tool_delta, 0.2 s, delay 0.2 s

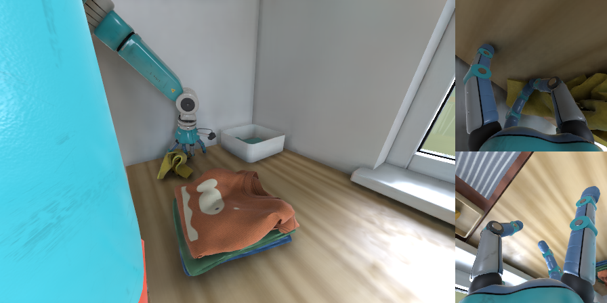R 380 142 -139, -1 100 1, -55 -1 83, 39, tips 0 -26 123, 90 0 114, 0 26 123, -96 0 108. L -155 278 558, -14 98 16, 61 22 -76, 0, tips 0 5 120, 76 0 121, 0 -2 118, -83 0 118. Base. Head 55 25. Camera 288, 0 42 91, 100 0 0

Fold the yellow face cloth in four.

R500500500500500500501t500501500i505500496m500499500r500500500 L498497489497504500500t500488491i500500500m500517488r504500502 B500500500
